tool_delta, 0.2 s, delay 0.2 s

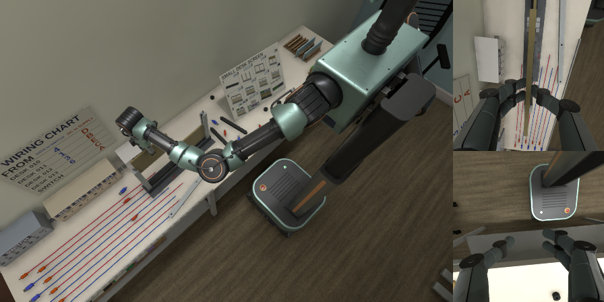R 548 1186 807, 1 100 -7, -75 -4 -66, 45, tips 0 -31 145, 12 30 146, -12 30 146. L -325 943 465, -4 100 4, 72 5 -69, 2, tips 0 10 145, 12 -9 146, -12 -9 146. Base. Camera 1271, 0 90 44, 100 0 0

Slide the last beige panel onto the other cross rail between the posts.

R500500500500500500501t500500500i500500500m500500500 L500504572501501500498t500479489i500516492m500516492 B500500500
